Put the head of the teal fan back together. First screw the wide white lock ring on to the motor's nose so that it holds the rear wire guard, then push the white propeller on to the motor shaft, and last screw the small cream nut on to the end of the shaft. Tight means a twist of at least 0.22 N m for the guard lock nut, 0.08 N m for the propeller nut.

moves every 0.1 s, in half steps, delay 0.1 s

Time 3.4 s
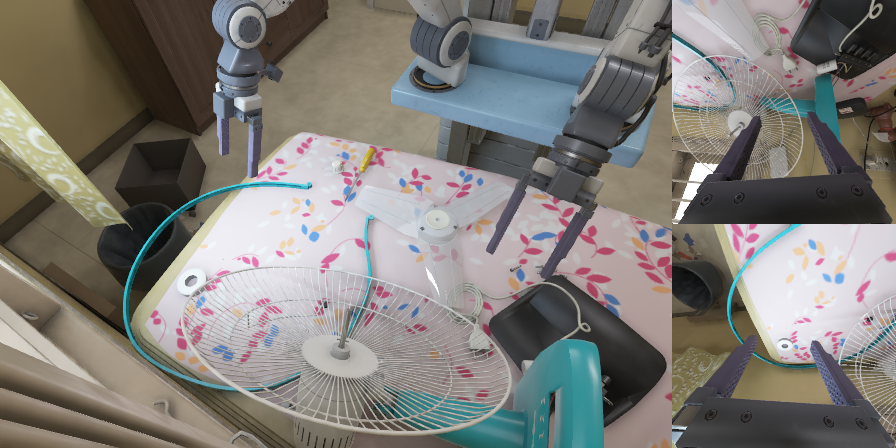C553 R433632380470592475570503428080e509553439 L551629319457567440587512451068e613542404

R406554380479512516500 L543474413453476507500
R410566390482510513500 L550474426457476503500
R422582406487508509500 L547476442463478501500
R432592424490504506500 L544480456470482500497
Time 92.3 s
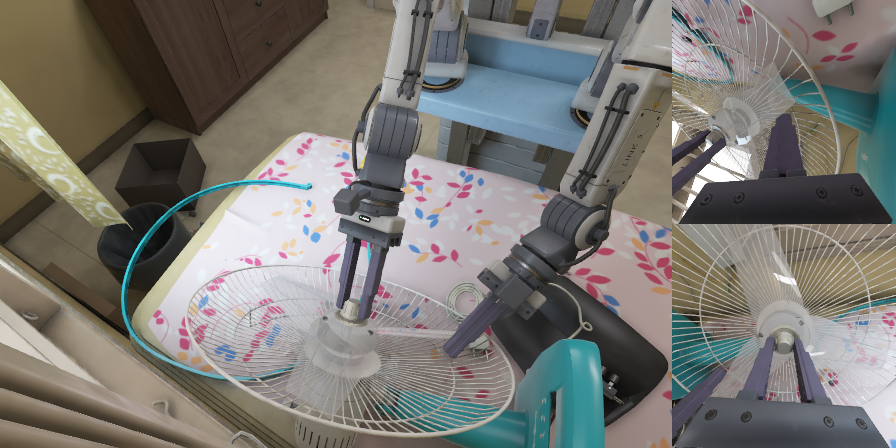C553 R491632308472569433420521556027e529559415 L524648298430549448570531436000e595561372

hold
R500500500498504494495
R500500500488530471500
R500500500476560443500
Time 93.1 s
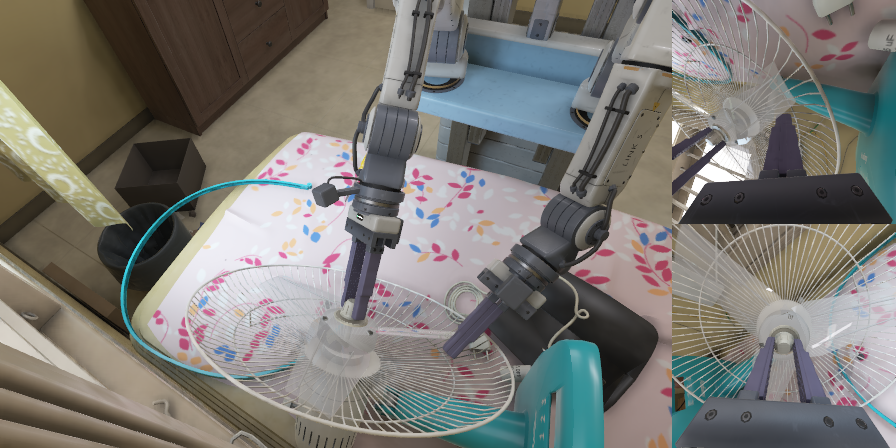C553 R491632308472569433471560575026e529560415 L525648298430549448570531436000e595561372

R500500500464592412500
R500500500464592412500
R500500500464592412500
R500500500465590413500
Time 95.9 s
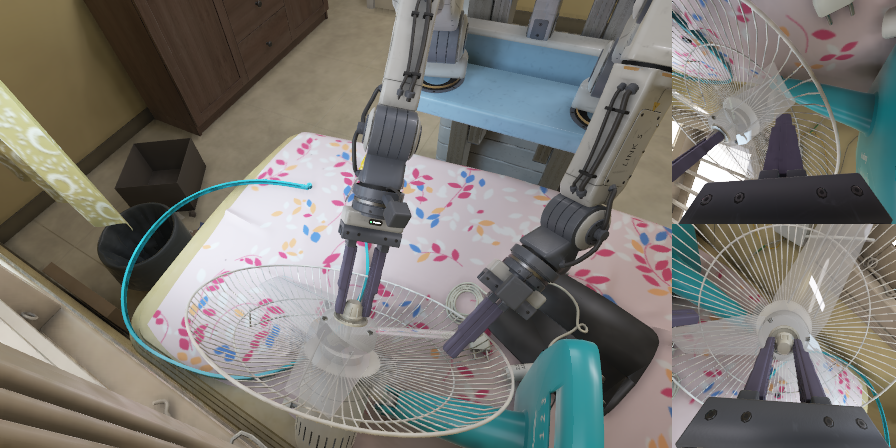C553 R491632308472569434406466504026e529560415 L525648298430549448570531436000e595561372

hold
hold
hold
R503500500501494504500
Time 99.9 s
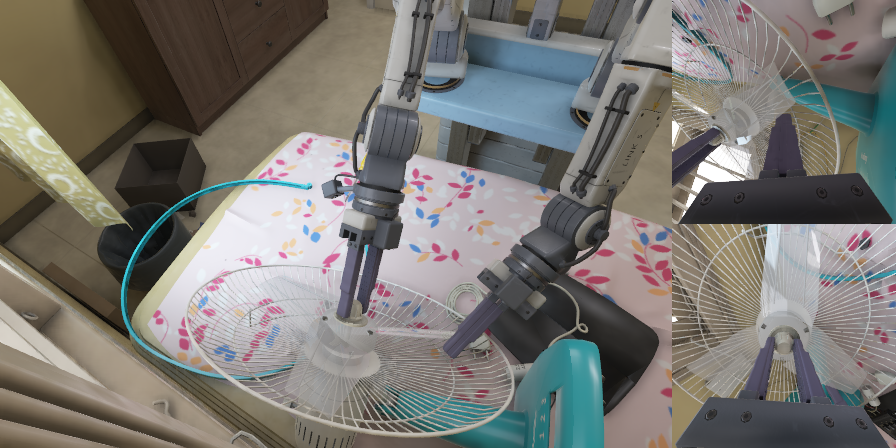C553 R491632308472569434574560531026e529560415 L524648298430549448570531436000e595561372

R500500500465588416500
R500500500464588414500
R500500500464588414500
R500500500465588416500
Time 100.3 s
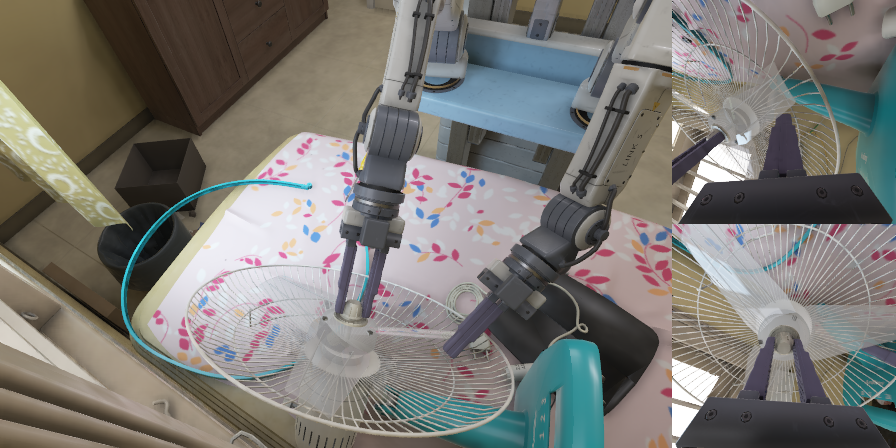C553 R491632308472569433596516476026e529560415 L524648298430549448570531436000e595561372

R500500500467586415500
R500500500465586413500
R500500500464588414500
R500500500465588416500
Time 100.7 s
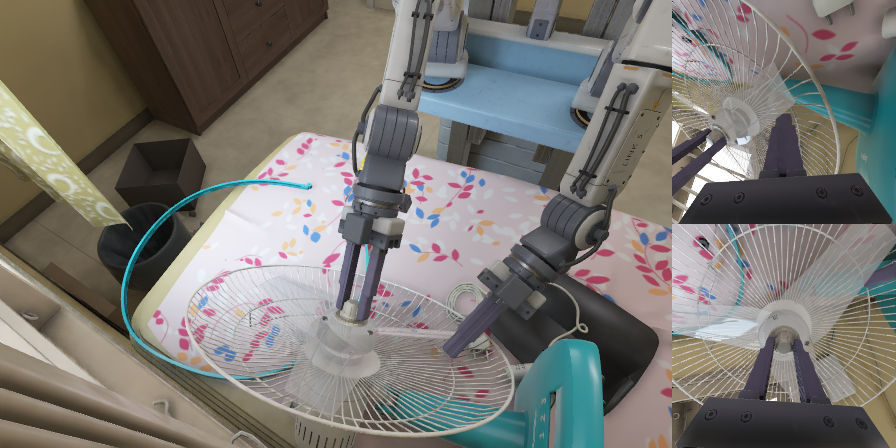C553 R490632308472570434566463434026e529560415 L524648298430549448570531436000e595561372

R501498499465588416500
R501498499465588416500
R501498499464588414500
R500498500464588414500
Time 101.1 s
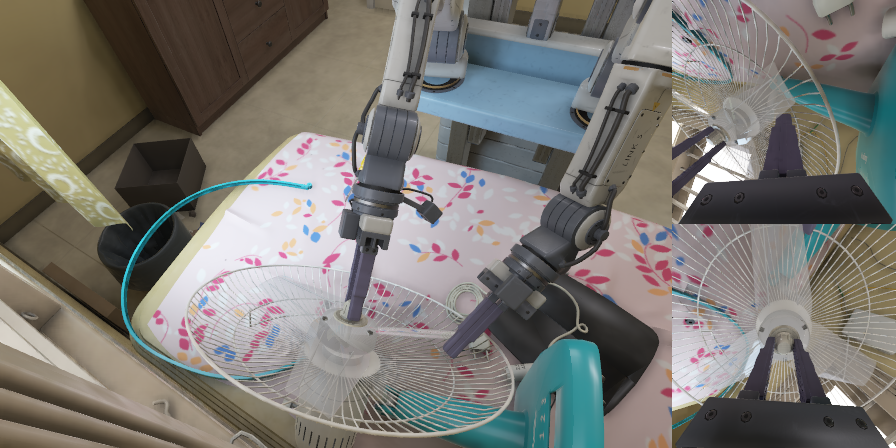C553 R490632308472570434499431428026e529560415 L524648298430549448570531436000e595561372

R500498500464588414500
R500498500465588416500
R501498499465588416500
R501498499466584420500
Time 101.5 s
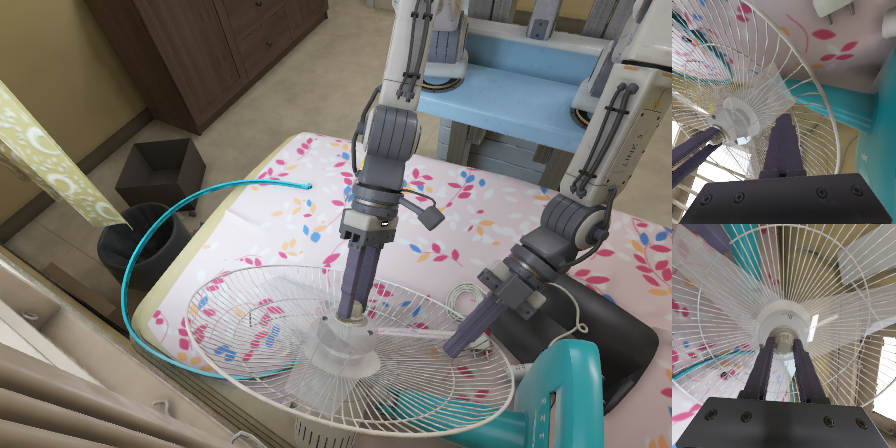C553 R490632308472570434434436461027e529560415 L524648298430549448570531436000e595561372

R500498500475560442500
R500500500488532468495
hold
hold
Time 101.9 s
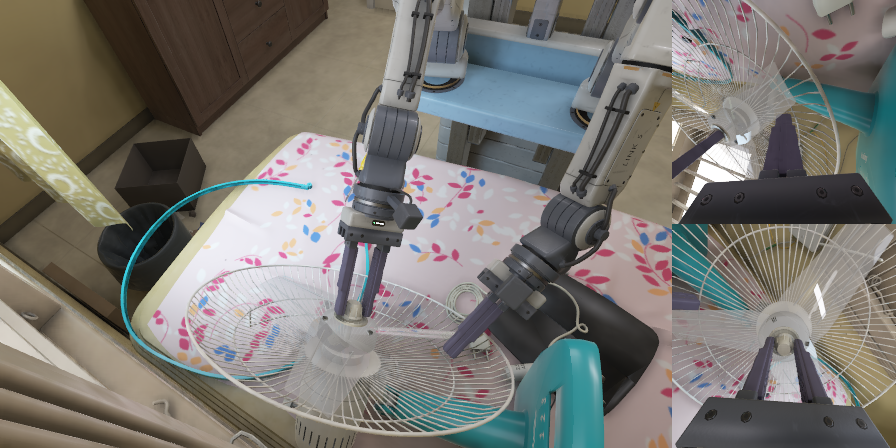C553 R491632308472569433409458494028e529560415 L524648298430549448570531436000e595561372

R499500501500500500505
hold
hold
hold
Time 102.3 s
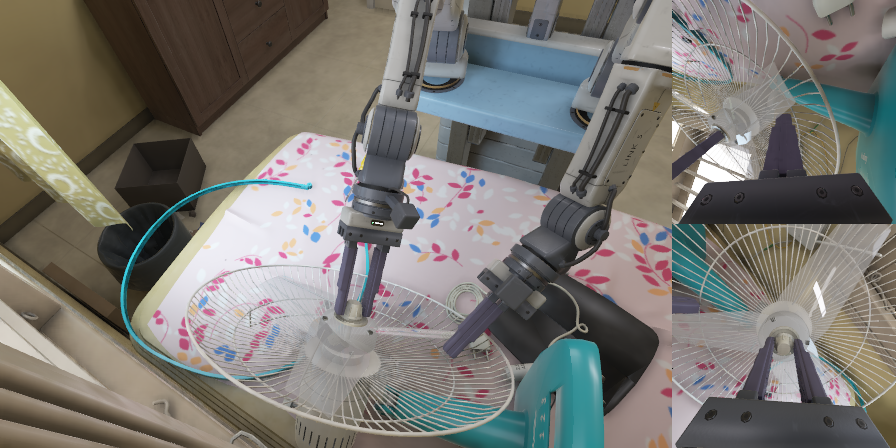C553 R491632308473569433409459494028e529560415 L525648298430549448570531436000e594561372

hold
R500500500500500500492
R500500500499502499500
R500500500498506494500
R500500500495512488500
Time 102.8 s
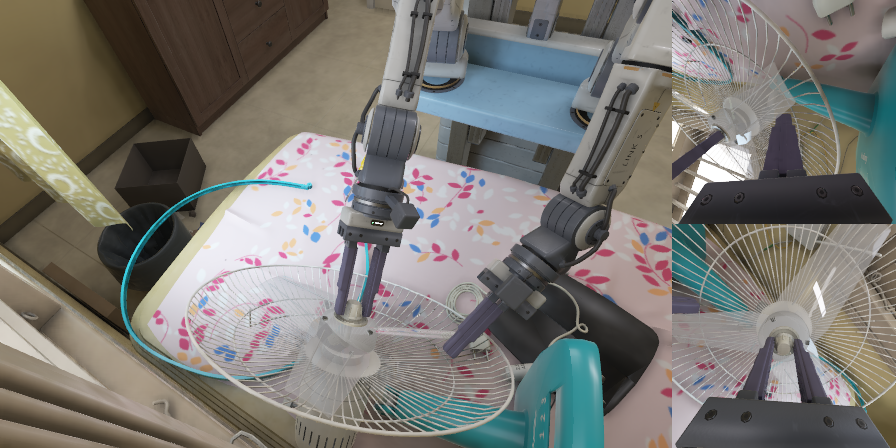C553 R491632308473569433409459495028e529560415 L525648298430549448570531436000e594561372

R500500500494516484500
R500500500493518483500
hold
R500500500498508494500
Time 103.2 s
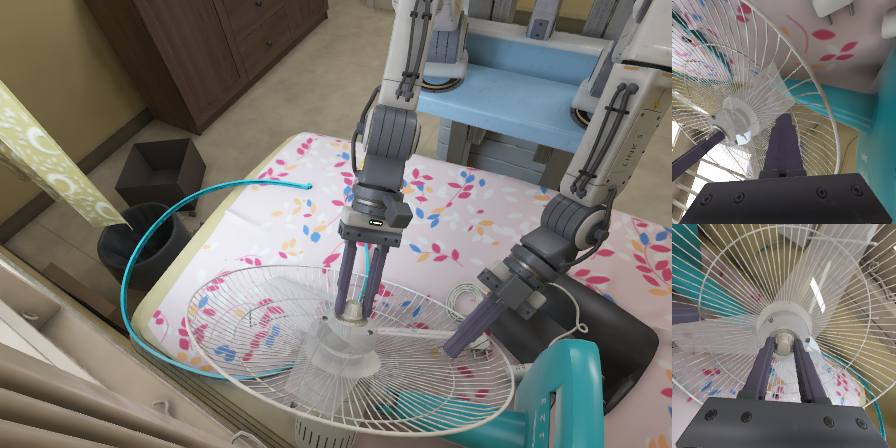C553 R491632308473569433406467504027e529560415 L525648298430549448570531436000e595561372

hold
hold
hold
hold
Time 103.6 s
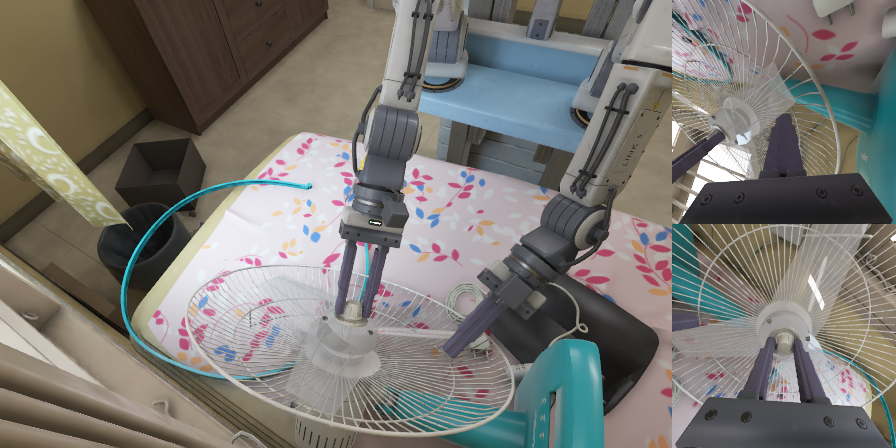C553 R491632308472569434405468507027e529560415 L524648298430549448570531436000e594561372

R500500500500500500533
hold
hold
hold
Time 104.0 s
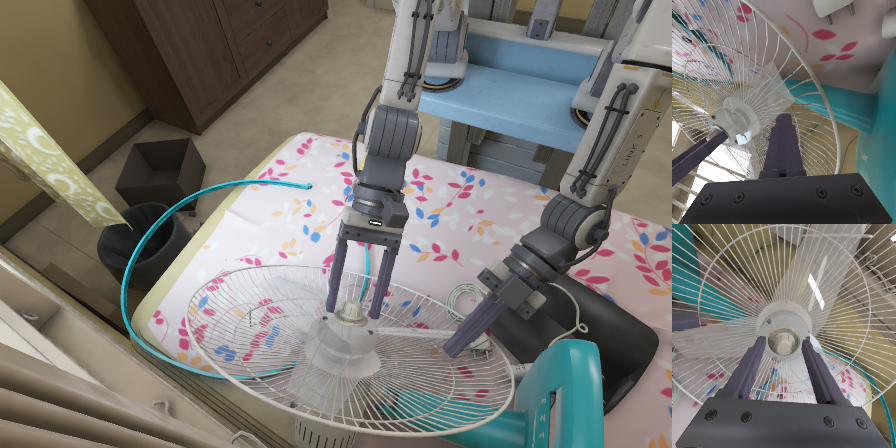C553 R491632308472569434405468507059e529560415 L524648298430549448570531436000e595561372

R500496503500498500500 L501498501
R505484514501496504500 L514488509
R511468530504492507500 L527478521
R520452546505486514500 L541470531
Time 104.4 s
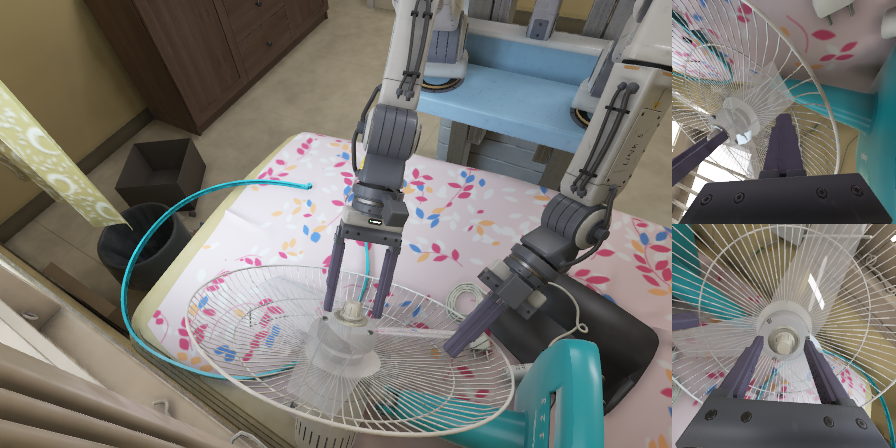C553 R491631309472569433406467505059e529558417 L526647299430549448570531436000e596559373

R525442558509478519500 L549466537500500500512
R527434564511474525500 L553464538
R529430568511472528500 L556460541500500500540
R529430568512470529500 L560456546501500499532
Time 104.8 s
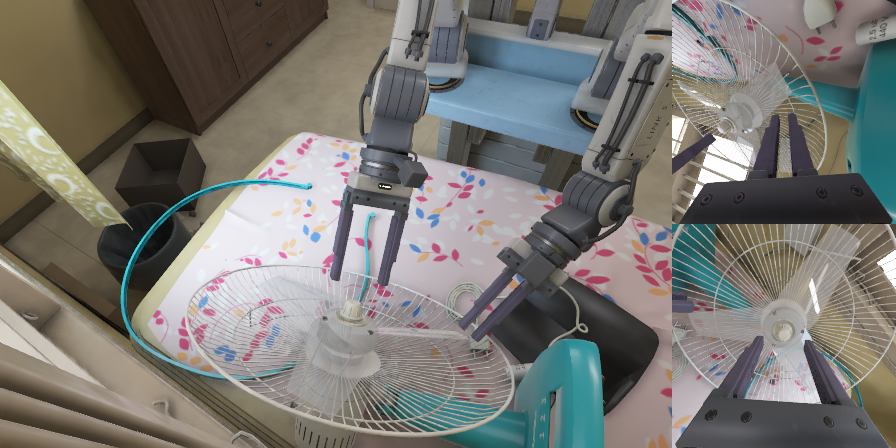C553 R495621319472569433410456492059e534550429 L534641305430549447570531436026e603552380

R527430567511470528500 L565454549501500499519
R523438559511474525500 L558458544
R520448549509480519500 L548468535
R512468532506488513500 L527480521
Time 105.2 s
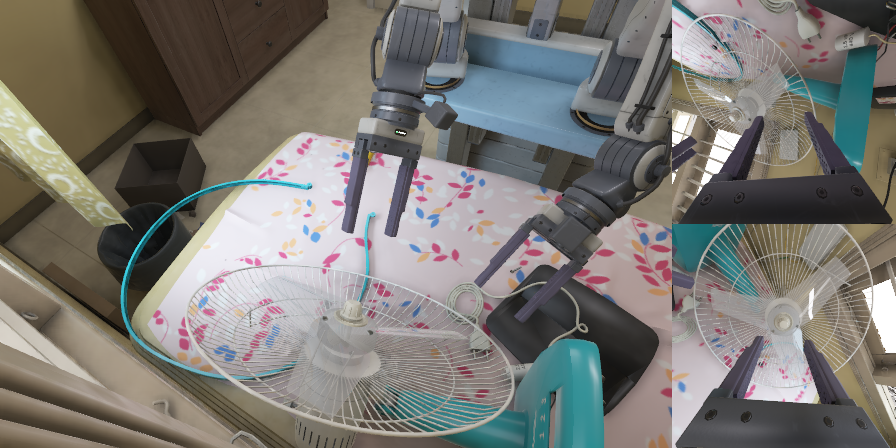C553 R500609330472569433422444474059e538544442 L545633313431549448570531436060e611546390

hold
R501498504501498501500 L503498503
R500500500
hold
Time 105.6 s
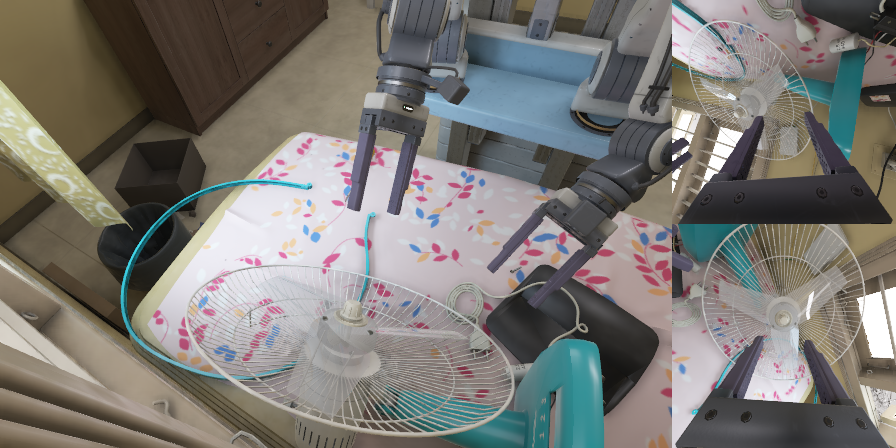C553 R501606333472569433425441470059e538543444 L547632315431550448570531436060e612545392

hold
R500500500
hold
hold
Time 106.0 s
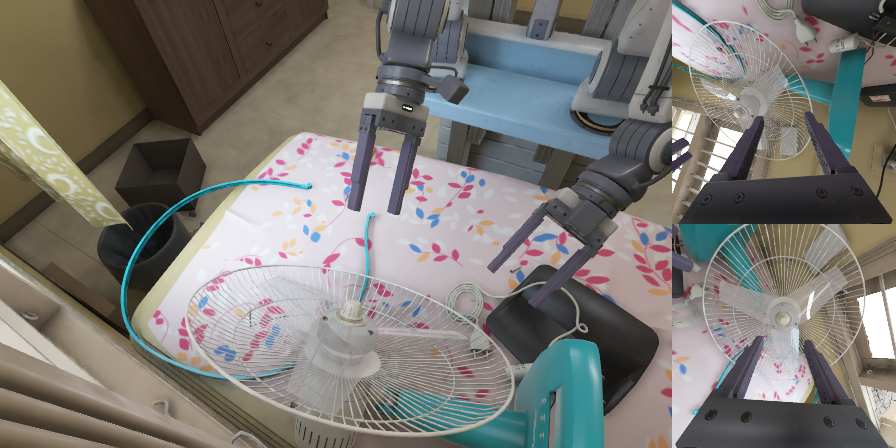C553 R501606333472569433425441470059e538543444 L547632315431550448570531436060e612545392

hold
hold
hold
hold
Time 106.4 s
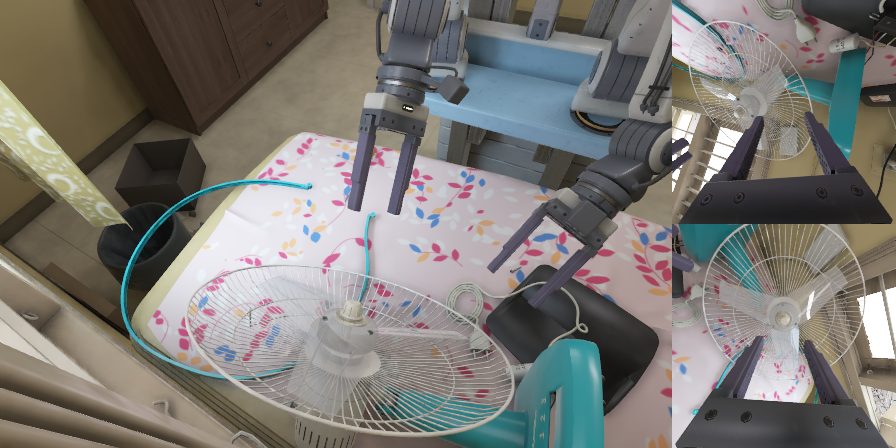C553 R501606333472569433425441470059e538543444 L547632315431550448570531436060e612545392

done
